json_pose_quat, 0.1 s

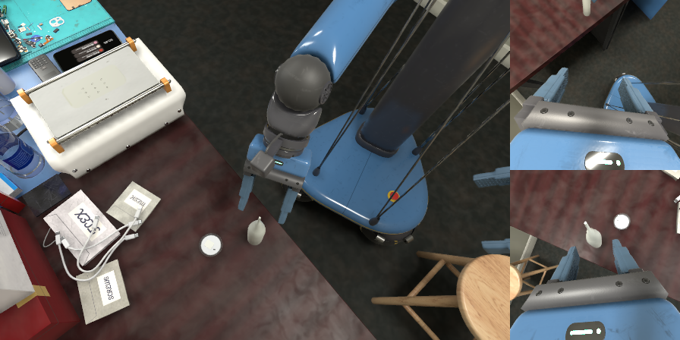R 565 -225 101, 56 11 -82, 19 -98 0, 62. L 434 74 199, 22 -60 -77, -95 -31 -3, 94. Camera 727 -182 617, -38 -16 -91, -49 87 5
{"right": {"position": [0.565, -0.225, 0.101], "rotation": [0.028, -0.950, -0.090, -0.296], "gripper": 0.062}, "left": {"position": [0.434, 0.074, 0.199], "rotation": [0.187, 0.756, -0.559, 0.284], "gripper": 0.094}}

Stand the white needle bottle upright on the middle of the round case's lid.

{"right": {"position": [0.585, -0.221, 0.081]}}
